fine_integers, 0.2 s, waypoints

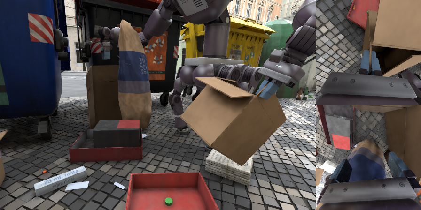R 695 -423 592, 0 0 -100, 0 -100 0, 94. L 401 565 456, 31 -32 -90, -9 -95 30, 3. Camera 935 843 529, -47 -85 -23, -88 47 3
69523,-42321,59151,31413,-8,-2,9400,40058,56465,45587,27821,-605,4660,347

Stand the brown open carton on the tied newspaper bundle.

69528,-42327,59131,31417,-7,-4,9400,37975,55215,43409,28325,-1064,2379,9
